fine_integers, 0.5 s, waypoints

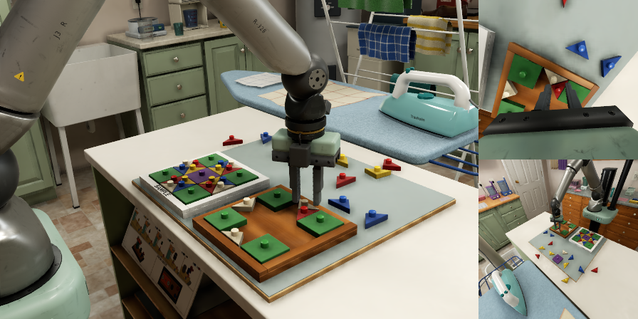R 536 -108 64, 0 0 -100, 53 -85 0, 28. Base. Camera 35 -686 473, 49 78 -40, 83 -56 -7
53589,-10756,6404,30163,8731,-47,2796,0,0,0

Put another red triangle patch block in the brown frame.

67527,-4767,6422,31372,1269,-61,2797,-12,-24,0
